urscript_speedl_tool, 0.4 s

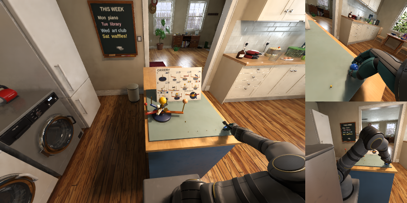R 506 593 429, -16 87 47, 88 -10 47, 18, tips 13 26 104, 20 55 105, 5 56 105. Base. Head -5 39. Camera 1479, 0 63 77, 100 0 0

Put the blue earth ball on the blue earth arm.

speedl(in_tool([0.008, 0.002, -0.018, 0.00, 0.00, 0.00]), a=5)
rq_move(247)
set_thumb([0.000, 0.000, 0.000])
set_index([0.000, 0.000, 0.000])
set_middle([0.000, 0.000, 0.000])
set_base([0.000, 0.000, 0.000])
set_head([0.00, 0.00])
